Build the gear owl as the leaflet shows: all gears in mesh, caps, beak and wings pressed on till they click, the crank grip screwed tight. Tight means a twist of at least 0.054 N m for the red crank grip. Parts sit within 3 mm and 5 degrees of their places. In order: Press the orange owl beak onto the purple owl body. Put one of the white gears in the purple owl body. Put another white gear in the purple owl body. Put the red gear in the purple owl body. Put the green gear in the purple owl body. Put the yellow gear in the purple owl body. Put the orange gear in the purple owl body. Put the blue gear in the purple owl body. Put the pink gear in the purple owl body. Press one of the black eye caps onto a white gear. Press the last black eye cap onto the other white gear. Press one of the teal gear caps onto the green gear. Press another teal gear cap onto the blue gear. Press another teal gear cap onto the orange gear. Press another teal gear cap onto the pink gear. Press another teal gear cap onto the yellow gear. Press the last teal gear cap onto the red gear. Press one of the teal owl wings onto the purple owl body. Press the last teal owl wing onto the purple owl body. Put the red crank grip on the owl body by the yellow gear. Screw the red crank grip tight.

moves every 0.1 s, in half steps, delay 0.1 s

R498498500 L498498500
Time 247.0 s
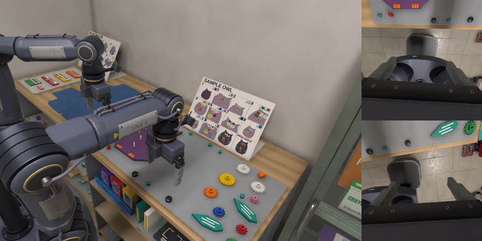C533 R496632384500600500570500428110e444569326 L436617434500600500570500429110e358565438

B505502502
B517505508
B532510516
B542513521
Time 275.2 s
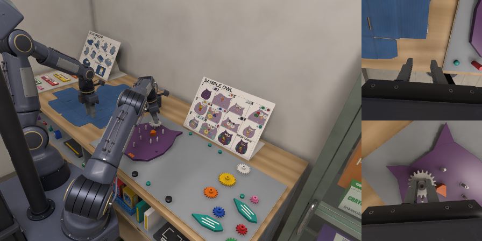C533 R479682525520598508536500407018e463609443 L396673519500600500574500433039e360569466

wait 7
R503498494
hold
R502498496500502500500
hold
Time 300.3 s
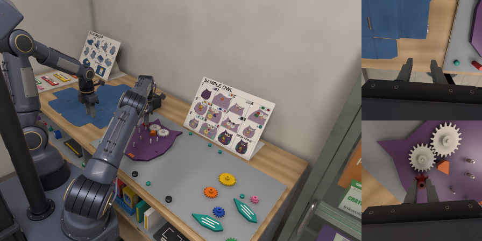C533 R466682522500600500531500405018e464611444 L396673519500600500574500433039e360569466

hold
hold
hold
R498500498
R496502496
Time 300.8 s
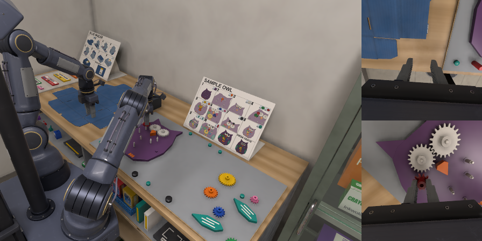C533 R467682521500600500531500405018e464610443 L396673519500600500574500433039e360569466

R496506496
R498510496
R500516496
R500516496
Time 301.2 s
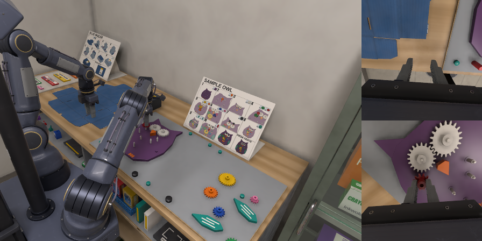C533 R466684521500600500531500405018e464610443 L396673519500600500574500433039e360569466

hold
R500502498
hold
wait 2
R500508498500502500500
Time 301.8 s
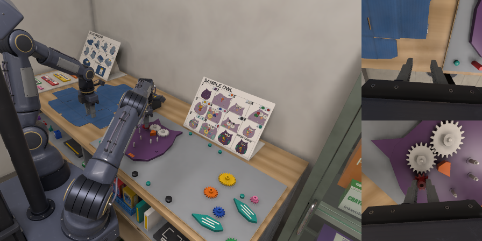C533 R466686521500600500531500405018e464611444 L396673519500600500574500433039e360569466

R500518496
R500520496
R500512496500500500510
R500506498500500500508
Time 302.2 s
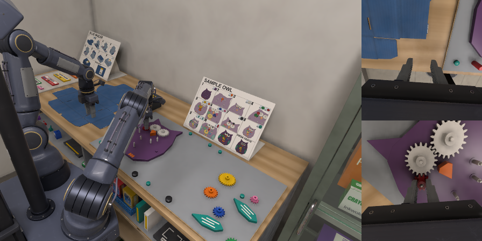C533 R466689521500600500531500405018e464612444 L396673519500600500574500433039e360569466

hold
hold
hold
hold
R500494496
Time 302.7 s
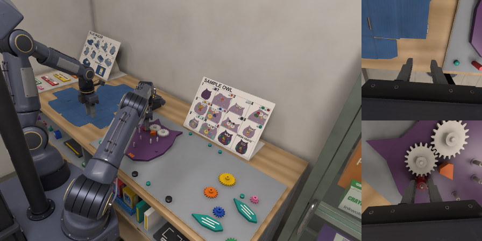C533 R466690521500600500530500405026e464613445 L396673519500600500574500433039e360569466

R500482496
R500466496500500500504
R503452490
R511446477e517468478
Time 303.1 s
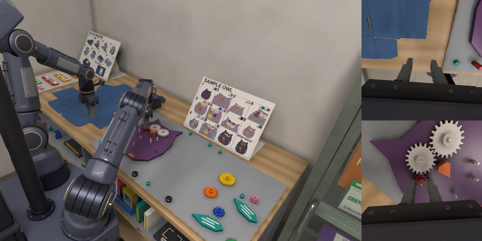C533 R466685521500600500530500405027e464611444 L396673519500600500574500433039e360569466

R528460447500498500500
R547478419500496500500
R557492402
R557496400500498500500
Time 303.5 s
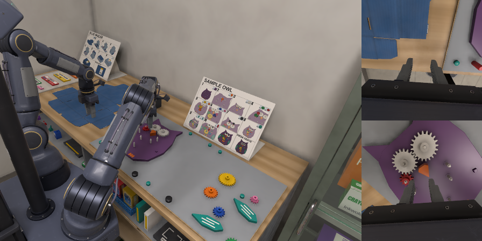C533 R473679509500600500532500405030e470600435 L396673519500600500574500433039e360569466

R558498398500498500500
R555498400500496500500
R556498398
R555498400498496502500
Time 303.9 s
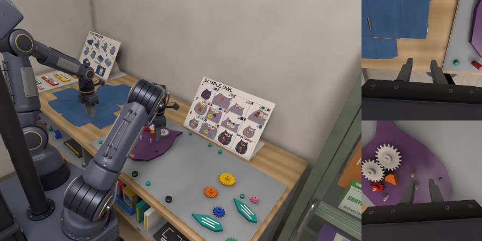C533 R485679489500600501534501406030e479589419 L396673519500600500574500433039e361569466

R558498398
R557498400500498500500
R557498400500496500500
R555498401
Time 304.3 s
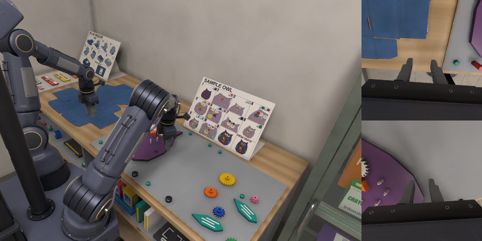C533 R497678468500600501536501407030e484582402 L396673519500600500574500433039e361569466

R555500401500498500500
R555500400500498500500
R555498400498496500500
R553498401
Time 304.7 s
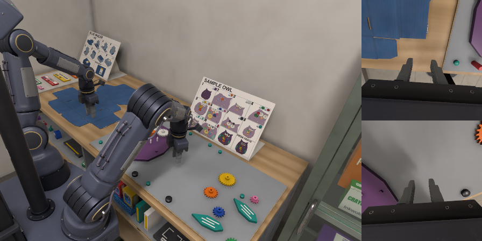C533 R509679448500600501538501407030e485578387 L396673519500600500574500433039e361569466

R555498401500498500500
R555500401500498500500
R556500398500496500500
R555498400
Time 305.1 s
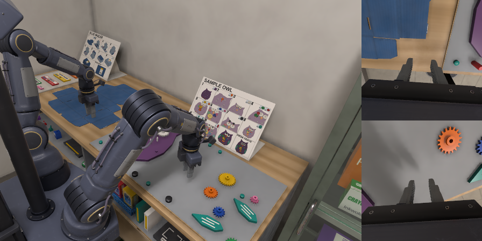C533 R520679428499600501540501408030e485575375 L396673519500600500574500433039e361569466

R555498400498498500500
R555498403498496500500
R557500400
R558500398500498498500
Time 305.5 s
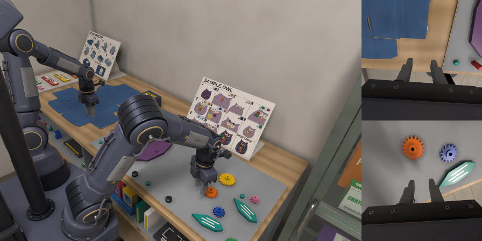C533 R532678408499600500542500409030e483575367 L396673519500600500574500433039e361569466

R555500400500498498500
R553498401500496500500
R555498400
R555500400500498500500e519516478
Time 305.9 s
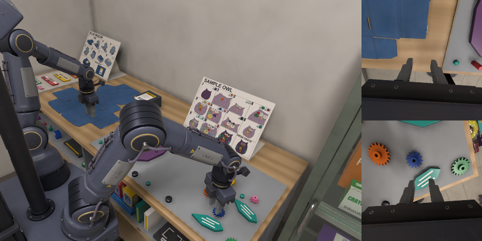C533 R544679387499600501544501410030e484576362 L396673519500600500574500433039e361569466

R555508401500496498500
R551518407
R535534436498498500500
R518542466
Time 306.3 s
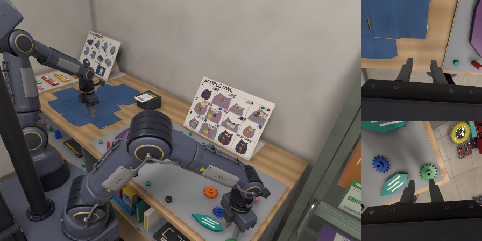C533 R555681368500600501546501411030e489579358 L396673519500600500574500433039e361569466

R506534487
R500516496
hold
hold
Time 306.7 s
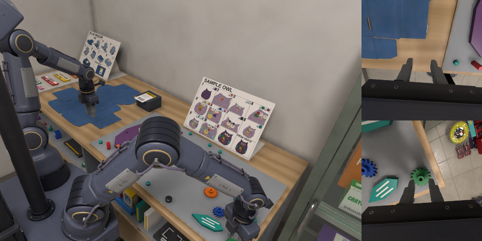C533 R556687365499600500546500411030e493583358 L396673519500600500574500433039e361569466

hold
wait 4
R496498502
hold
hold
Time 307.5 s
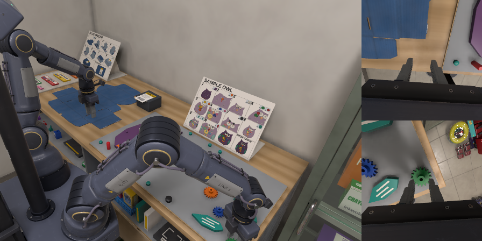C533 R556687365500600500546500411030e493583358 L396673519500600500574500433039e361569466

hold
R500516500500498498500
R502530502
R500532502
R500518500
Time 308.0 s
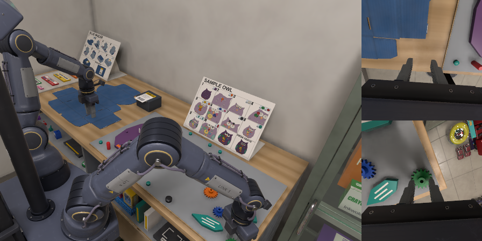C533 R556691366500600500547500412030e495584358 L396673519500600500574500433039e361569466

R498508498
hold
hold
R498498500500500500470
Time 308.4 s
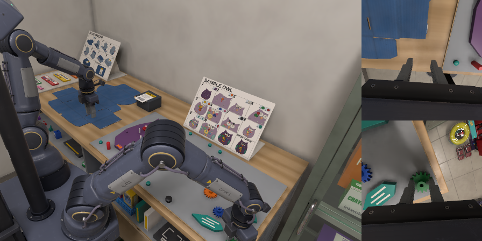C533 R557693366500600500547500412030e496585358 L396673519500600500574500433039e361569466

hold
hold
hold
hold
hold
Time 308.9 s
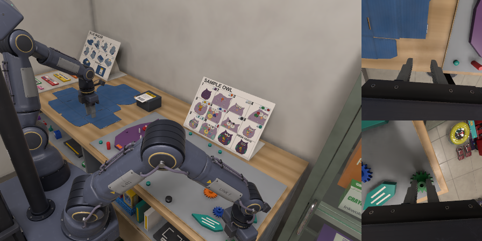C533 R557693366500600500547500412018e496585358 L396673519500600500574500433039e361569466

R498496500
R498482500
R496466502
R491444511
R481430526
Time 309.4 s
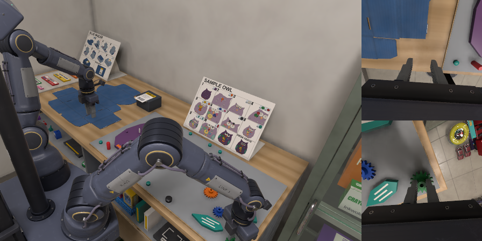C533 R556689366500600500547500412018e494584358 L396673519500600500574500433039e361569466

R464438552
R445460576502502500500
R435480593
R435492597500502500500
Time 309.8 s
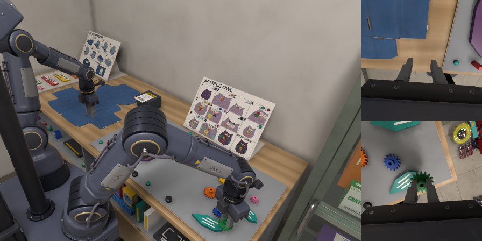C533 R548678378501600501546500411018e486577359 L396673519500600500574500433039e361569466

R435496597
R435498595
R433498597502502500500
R435498597
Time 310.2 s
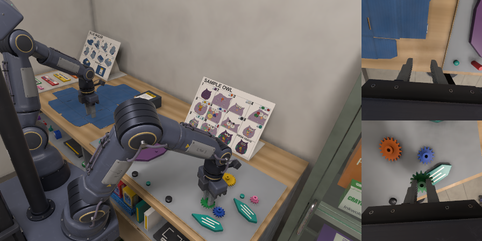C533 R535678398501600500546500411018e481574362 L396673519500600500574500433039e361569466

R435498599
R435500595500502500500
R433500597
R435498597
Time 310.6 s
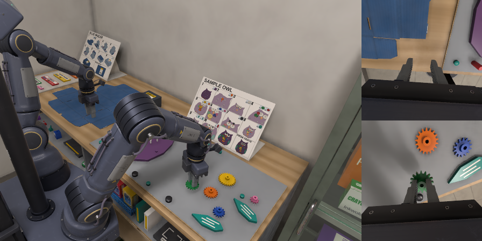C533 R522678419501600500544500410018e481574367 L396673519500600500574500433039e361569466

R435498595
R435498597502502500500
R435498595
R435498595e511514562
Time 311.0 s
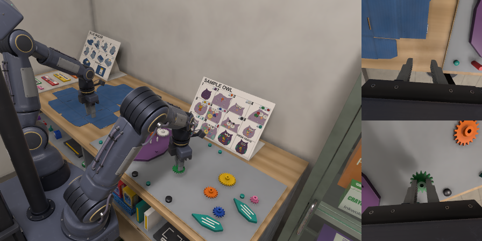C533 R508678439501600500543500410018e483575377 L396673519500600500574500433039e361569466

R435500597500502500500
R437500596
R435498597
R435498593502502500500
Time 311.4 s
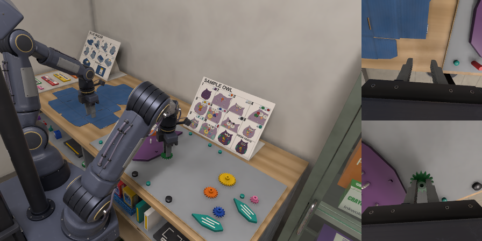C533 R495678460501600500542499409018e484578391 L396673519500600500574500433039e361569466

R435498593
R435498595
R435498597
R435500597502502500500
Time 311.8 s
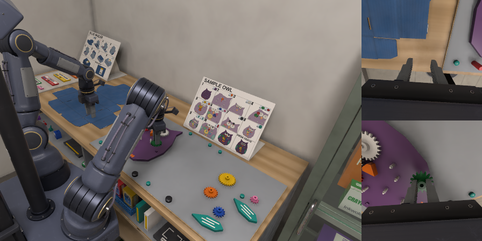C533 R482678480501600500541500409018e481582407 L396673519500600500574500433039e360569466

R435500597
R435498595500502500500
R437498594
R438502592502502500500
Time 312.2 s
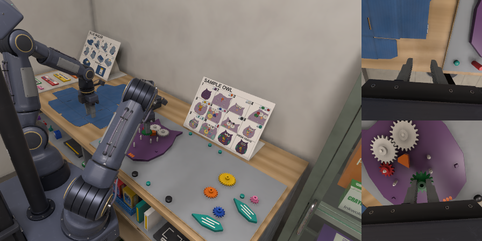C533 R468678500501600500540499408018e473590424 L396673519500600500574500433039e360569466

R452514571
R466524549
R485520523
R495510508
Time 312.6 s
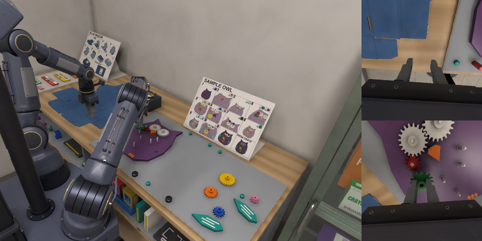C533 R459681514501600500539500408018e465601437 L396673519500600500574500433039e360569466

R500502498
hold
hold
hold
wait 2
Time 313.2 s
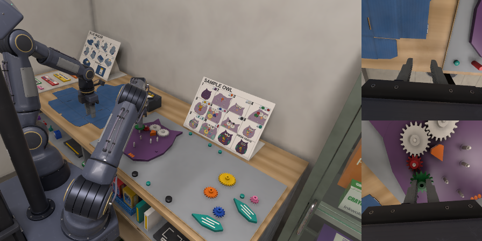C533 R459682514501600501539500408018e464602438 L396673519500600500574500433039e360569466

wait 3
R502498496
hold
hold
R500500496
hold
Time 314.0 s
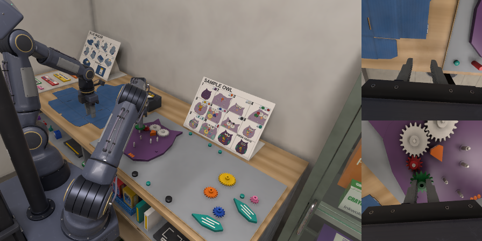C533 R459682514501600501539500408018e464602438 L396673519500600500574500433039e360569466

hold
R498500496500500502500
R496502496
R496506496
R498512496
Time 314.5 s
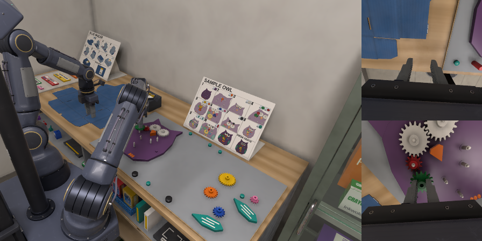C533 R459682514500600500539500408018e465602438 L396673519500600500574500433039e360569466

R500514496e508510505
R500514498
R500508498500500500500
hold
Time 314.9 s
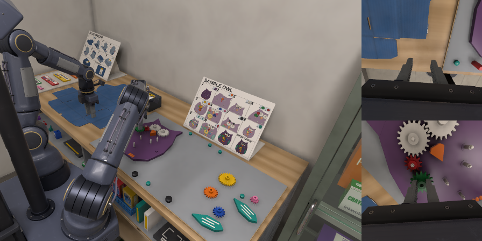C533 R459685513500600500539500408018e466603438 L396673519500600500574500433039e360569466

hold
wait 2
R500500498
R500496498500500498500
R500500498
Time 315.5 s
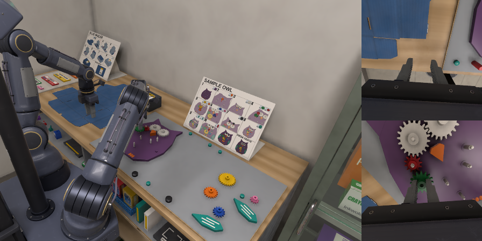C533 R459685513500600500539500408018e466603439 L396673519500600500574500433039e361569466

R500506496
R500508496
hold
hold
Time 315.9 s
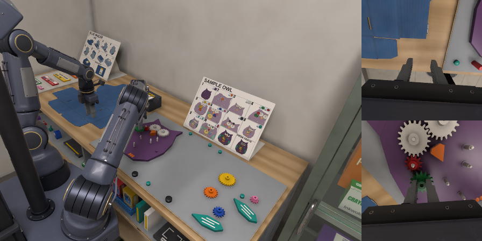C533 R459685514501600501540500408018e465603439 L396673519500600500574500433039e360569466

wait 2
R500504496
R500500496
R500496496
R500492496
hold
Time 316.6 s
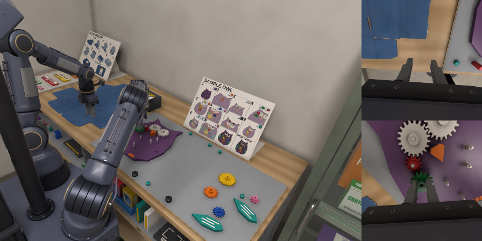C533 R459685514501600500540500408018e465603439 L396673519500600500574500433039e360569466

R500494498
hold
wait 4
R500500496500498498500
R498502496
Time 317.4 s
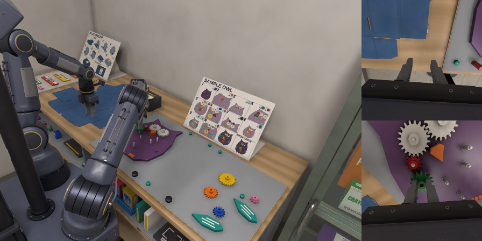C533 R459684514501600500540500408018e465602438 L396673519500600500574500433039e360569466

R498506498500498498500
R500510498
R500508498
hold
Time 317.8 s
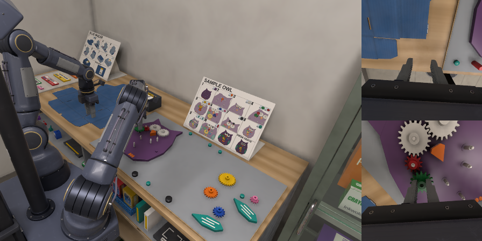C533 R459685514502600500541499409018e465603439 L396673519500600500574500433039e360569466

hold
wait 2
R500510498502500500500
R502518498
R502520496
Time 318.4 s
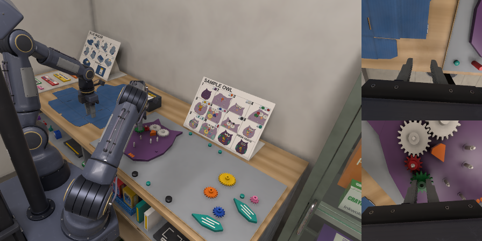C533 R459686514502600500541500409018e465603439 L396673519500600500574500433039e360569466

R502512498500500498510
R502506498500500500508
hold
hold
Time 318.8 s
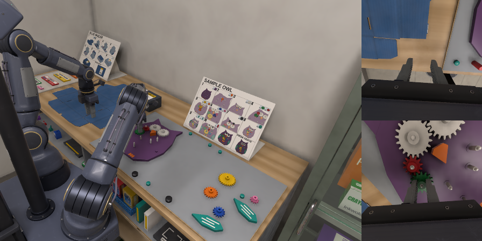C533 R459690514502600501541500409018e465604440 L396673519500600500574500433039e360569466

hold
hold
R498496496
R498484496
R500468496500500500504
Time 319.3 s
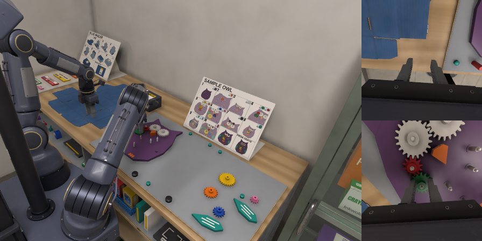C533 R459690514502600501541500409026e465604440 L396673519500600500574500433039e360569466

R507452493
R518448486500498500500
R544458465502496500500
R572478446500496500500
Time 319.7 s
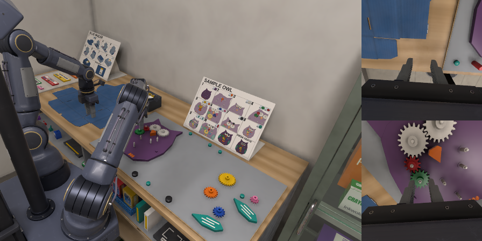C533 R460681513502600501541500409030e465600437 L396673519500600500574500433039e360569466

R590490434500496500500
R592496434500494500500
R588498433500494500500e556482446
R588498435500494500500
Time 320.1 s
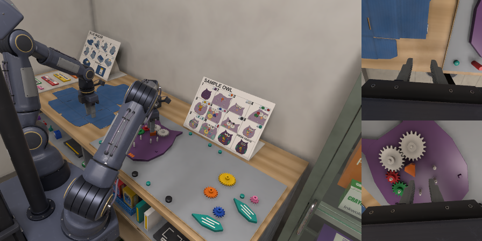C533 R477679501502600501544500410030e475593426 L396673519500600500574500433039e360569466

R592498434500494502500
R590498436500494500500
R590500434498494500500
R586500435498494500500
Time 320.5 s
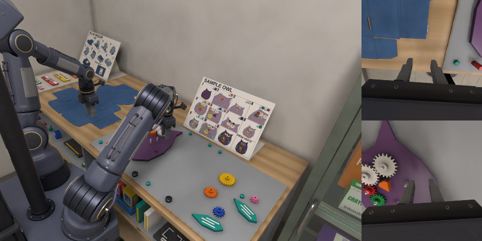C533 R496678488501600502548501412030e485590415 L396673519500600500574500433039e360569466

R590498434500494500500
R590498434500494500500
R588498435500494500500
R590500436500494500500
